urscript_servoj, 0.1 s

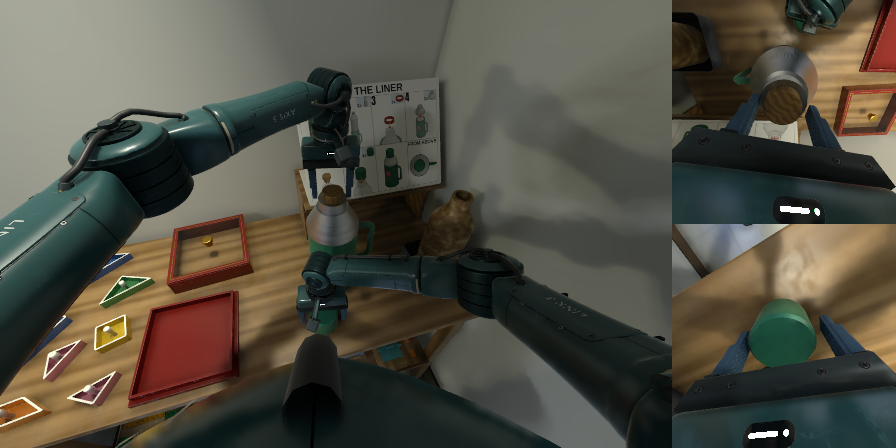R joints 55 7 -95 69 60 -71 69, 419 10 31, 0 0 -100, -1 100 0, 94. L joints 90 -3 -88 46 -90 92 -131, 567 -24 329, -1 -1 -100, 1 100 -1, 64. Torso joints 510. Base. Camera 111 -5 680, 71 -4 -71, -6 -100 0
servoj([0.9659, 0.1175, -1.6545, 1.2063, 1.0433, -1.2389, 1.1967]) # right
rq_move(37) # right
servoj([1.5787, -0.0566, -1.5331, 0.8010, -1.5746, 1.6068, -2.2932]) # left
rq_move(106) # left
set_torso([0.510])
set_base([0.000, 0.000, 0.0000])

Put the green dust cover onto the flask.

rq_move(95) # right
set_base([0.000, 0.000, 0.0001])
